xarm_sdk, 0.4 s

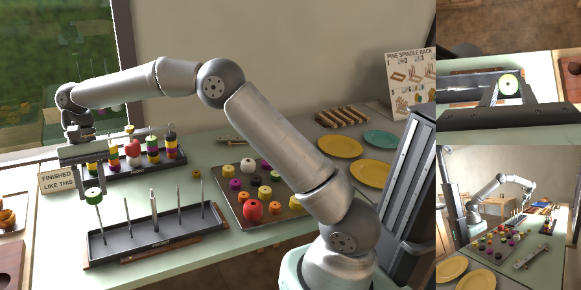R 512 -327 189, 0 50 -87, 100 0 0, 38. Base. Camera 467 358 718, -31 -79 -53, -93 36 1
arm.set_servo_cartesian([512.4, -327.4, 189.1, -179.8, -30.1, 90.0])
arm.set_gripper_position(294)
base.move(0.0, 0.0, 0.0)

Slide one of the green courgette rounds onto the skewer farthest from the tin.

arm.set_servo_cartesian([511.6, -326.9, 172.1, -179.9, -30.2, 90.1])
arm.set_gripper_position(277)
